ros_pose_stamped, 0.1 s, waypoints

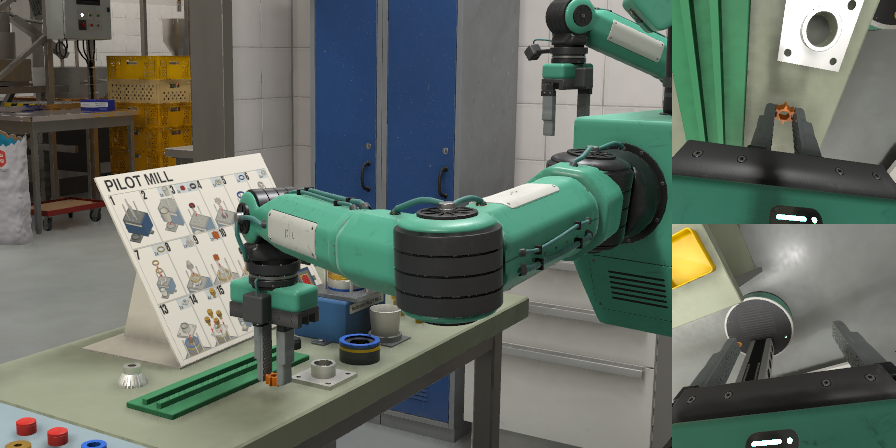R 417 -283 304, 0 0 -100, 0 -100 0, 110. L 350 540 31, 0 0 -100, -99 -17 0, 21. Camera -549 1366 440, 68 -71 -17, -72 -69 0
right_pose: {position: {x: 0.4173, y: -0.2832, z: 0.3040}, orientation: {x: 1.000, y: 0.000, z: -0.001, w: 0.000}}
right_gripper: {position: 0.1100}
left_pose: {position: {x: 0.3501, y: 0.5399, z: 0.0310}, orientation: {x: 0.764, y: -0.645, z: 0.001, w: 0.000}}
left_gripper: {position: 0.0210}

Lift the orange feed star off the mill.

right_pose: {position: {x: 0.4171, y: -0.2834, z: 0.3040}, orientation: {x: 1.000, y: 0.000, z: 0.000, w: 0.000}}
left_pose: {position: {x: 0.3504, y: 0.5398, z: 0.0240}, orientation: {x: 0.767, y: -0.642, z: -0.001, w: 0.003}}
left_gripper: {position: 0.0004}
